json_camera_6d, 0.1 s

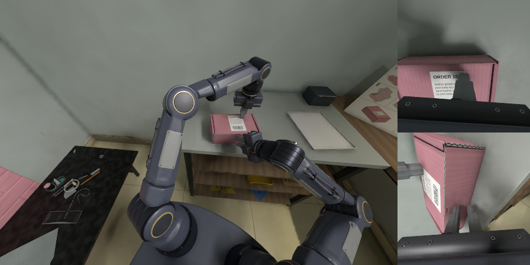R 178 42 588, -33 -12 94, 26 94 21, 14. L 211 -81 645, 0 65 76, 100 7 -6, 0. Base. Camera 509, 0 -67 -75
{"right": {"position": [0.178, 0.042, 0.588], "rotation": [0.910, -0.309, 0.278, 0.255, 0.943, 0.212], "gripper": 0.014}, "left": {"position": [0.211, -0.081, 0.645], "rotation": [0.090, -0.757, 0.647, 0.996, 0.066, -0.060], "gripper": 0.000}, "base": [0.000, 0.000, 0.000]}

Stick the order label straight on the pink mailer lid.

{"right": {"position": [0.178, 0.042, 0.589], "rotation": [0.910, -0.308, 0.278, 0.255, 0.943, 0.212], "gripper": 0.014}, "left": {"position": [0.211, -0.069, 0.640], "rotation": [0.090, -0.758, 0.646, 0.996, 0.067, -0.061], "gripper": 0.000}, "base": [0.000, 0.000, -0.001]}
